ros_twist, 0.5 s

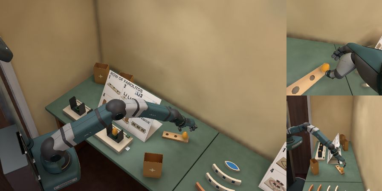R 802 -51 116, 5 16 -99, 95 -32 -1, 50, tips 15 15 124, 24 79 125, 6 79 125. Base. Camera 42 -846 1451, 35 61 -70, 88 -48 2

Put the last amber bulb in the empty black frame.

twist: {linear: {x: 0.003, y: -0.001, z: 0.000}, angular: {x: -0.01, y: 0.00, z: -0.01}}
gripper: {position: 0.050}
thumb: {thumb_x: 0.000, thumb_y: 0.000, thumb_z: 0.000}
index: {index_x: 0.000, index_y: 0.000, index_z: 0.000}
middle: {middle_x: 0.000, middle_y: 0.000, middle_z: 0.000}
cmd_vel: {linear: {x: 0.000, y: 0.000}, angular: {z: 0.000}}
